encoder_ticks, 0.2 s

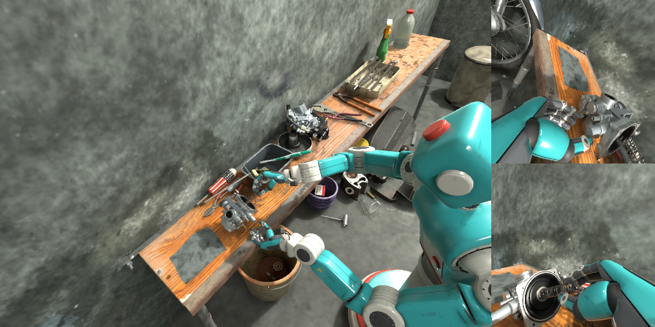R joints 43 53 -21 109 13 -41 93, 512 -224 658, 70 43 -57, 70 -59 41, 6, tips 10 23 81, 15 40 83, 3 37 82, -8 33 80, -18 35 72. L joints 61 -4 -46 74 6 -40 140, 520 -124 619, 42 -91 -2, -74 -35 57, 21, tips 10 -16 82, 14 -47 83, 3 -47 83, -8 -47 80, -18 -49 72. Torso joints 22. Camera 509 319 1314, 4 -71 -70, -100 3 -9
2532,2654,1812,3289,2191,1584,3105,6,10,23,81,15,40,83,3,37,82,-8,33,80,-18,35,72,2743,1997,1526,2891,2117,1591,3646,21,10,-16,82,14,-47,83,3,-47,83,-8,-47,80,-18,-49,72,22

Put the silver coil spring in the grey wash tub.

2480,2782,1853,3348,2250,1593,3148,0,11,34,77,13,31,79,3,33,80,-8,33,81,-18,35,72,2743,1997,1526,2891,2117,1591,3646,22,10,-15,82,14,-47,83,3,-46,82,-8,-47,80,-18,-48,72,22
